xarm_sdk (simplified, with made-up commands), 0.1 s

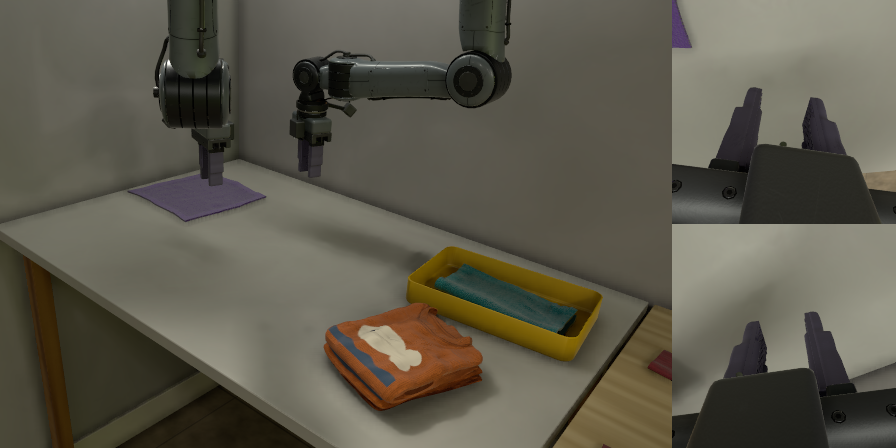R 325 -115 157, 0 0 -100, 100 -1 0, 34. L 357 103 157, 0 0 -100, -100 0 0, 36. Base. Camera -826 561 612, 76 -50 -40, -53 -85 6
right.set_servo_cartesian([324.5, -115.2, 156.6, -180.0, 0.2, 89.6])
right.set_gripper_position(308)
left.set_servo_cartesian([356.9, 103.3, 157.4, -179.9, 0.0, -90.2])
left.set_gripper_position(327)
base.move(0.0, 0.0, 0.0)

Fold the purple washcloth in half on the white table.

right.set_servo_cartesian([322.6, -115.3, 156.1, -179.9, 0.1, 89.6])
left.set_servo_cartesian([355.0, 103.0, 156.8, -180.0, 0.0, -90.2])
base.move(21.3, -5.9, 3.5)
